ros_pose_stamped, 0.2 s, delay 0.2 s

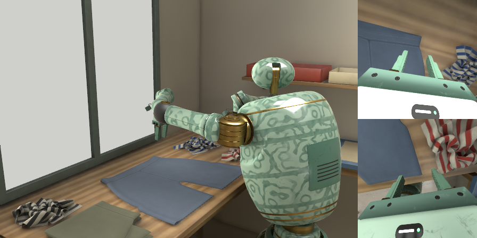R 409 -44 123, 0 0 -100, 40 -92 0, 71. L 707 213 124, 13 6 -99, 40 -92 0, 49. Base. Camera -889 1133 685, 81 -53 -25, -54 -84 -1
right_pose: {position: {x: 0.4093, y: -0.0436, z: 0.1229}, orientation: {x: 0.979, y: 0.203, z: 0.002, w: 0.000}}
right_gripper: {position: 0.0710}
left_pose: {position: {x: 0.7070, y: 0.2128, z: 0.1243}, orientation: {x: -0.977, y: -0.203, z: -0.071, w: 0.015}}
left_gripper: {position: 0.0490}
base: {forward: 0.0000, left: 0.0000, turn_left: 0.000}

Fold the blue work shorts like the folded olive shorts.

right_pose: {position: {x: 0.3799, y: -0.0480, z: 0.0605}, orientation: {x: 0.980, y: 0.200, z: 0.001, w: 0.001}}
right_gripper: {position: 0.0406}
left_pose: {position: {x: 0.7276, y: 0.2264, z: 0.0552}, orientation: {x: -0.980, y: -0.200, z: -0.011, w: 0.005}}
left_gripper: {position: 0.0460}
base: {forward: 0.0000, left: -0.0002, turn_left: 0.000}
